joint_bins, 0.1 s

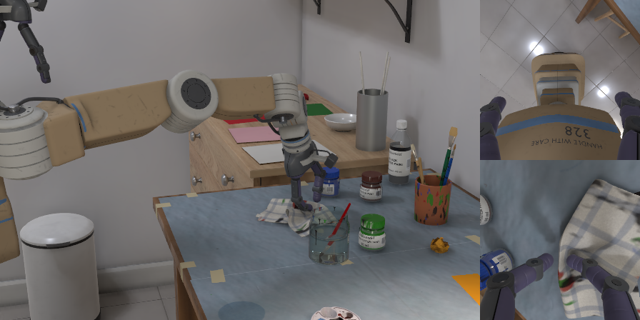R joints 104 20 146 24 46 40 32, 631 -493 791, 36 -7 -93, -91 17 -37, 15, tips 0 -16 146, 0 15 147. L joints 154 -17 -129 56 82 105 43, 283 -24 1089, 0 0 -100, 0 -100 0, 126, tips 0 75 146, 0 -74 147. Torso joints 337. Camera -699 -1101 1359, 82 48 -31, 50 -86 -1

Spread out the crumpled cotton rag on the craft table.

135 126 120 135 135 124 131 30 128 128 128 128 128 128 128 128 128 128 128 128 128 255 128 128 128 128 128 128 128
